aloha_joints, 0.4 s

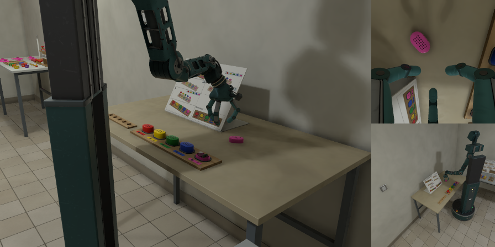R joints -60 13 77 -32 -68 -125, 330 325 73, -2 -5 -100, -98 -18 3, 56, tips 0 -36 141, 32 18 142, -32 18 142. Torso joints 810. Base. Camera 221 -935 495, -2 95 -32, 100 3 0
[-1.052, 0.225, 1.352, -0.564, -1.191, -2.180, 0.38, 0.000, -0.036, 0.141, 0.032, 0.018, 0.142, -0.032, 0.018, 0.142, 0.810, 0.000, 0.000, 0.000]

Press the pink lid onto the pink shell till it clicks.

[-0.853, 0.246, 1.221, -0.440, -0.895, -2.430, 0.38, 0.000, -0.036, 0.141, 0.032, 0.018, 0.142, -0.032, 0.019, 0.142, 0.810, 0.000, 0.000, 0.000]
